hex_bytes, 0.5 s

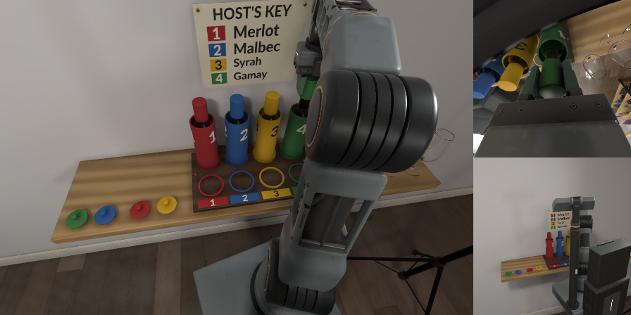R 188 327 508, 0 100 0, 100 0 -2, 35. Base. Camera 592, 0 77 64, 100 0 0

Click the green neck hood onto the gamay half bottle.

8048018857FA7F47FFFFF800800800
